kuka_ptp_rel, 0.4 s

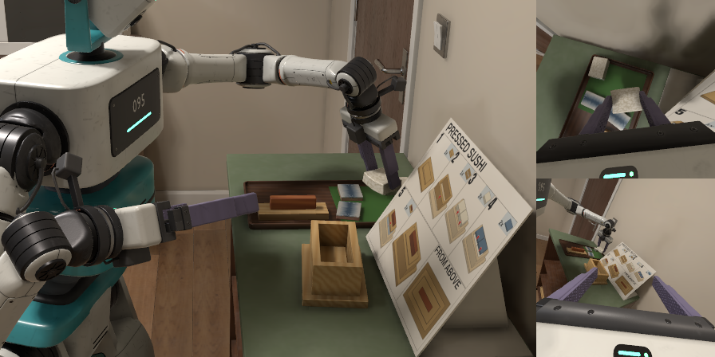R joints -3 37 47 131 -62 83 -55, 356 -250 1150, 50 86 -14, 82 -41 40, 128. L joints 69 61 -64 101 -123 100 79, 515 431 945, 23 35 -91, 73 -68 -8, 63. Torso joints 359. Base. Camera 655 -1166 1605, -22 89 -39, 97 25 3

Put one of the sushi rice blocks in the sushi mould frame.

R: PTP_REL {A1 0.26, A2 0.30, A3 0.03, A4 0.00, A5 0.11, A6 -0.07, A7 0.37}
L: PTP_REL {A1 13.29, A2 -8.76, A3 -11.42, A4 7.64, A5 6.32, A6 9.56, A7 2.80}
L: GRIP(61.7)
SET_torso({t1 -2.1})
